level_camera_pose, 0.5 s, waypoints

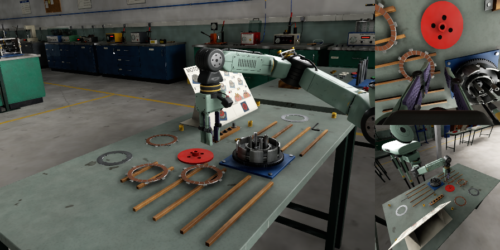R 63 361 962, 1 100 0, 78 -1 63, 33. Base. Camera 468, -1 31 95, 100 4 0
R516590491501600500578499563033 B500500500

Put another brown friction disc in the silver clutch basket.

R497594481500600500505500600033
